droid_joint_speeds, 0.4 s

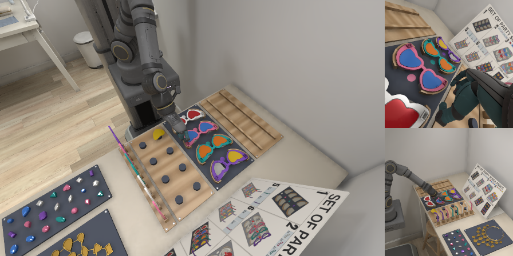R joints -47 23 -53 122 70 21 -65, 490 14 866, -5 0 -100, 99 9 -5, 27, tips 13 12 91, 13 67 92, 5 37 62. Torso joints 496. Base. Camera 830 -128 1434, -50 29 -82, 52 85 -2

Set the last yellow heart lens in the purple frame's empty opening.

[0.35, -0.41, -0.01, 0.48, 0.64, -0.06, -1.19, 0.66, 0.000, 0.000, 0.000, 0.000, 0.000, 0.000, 0.000, 0.000, 0.000, 0.000, 0.000, 0.000, 0.000]
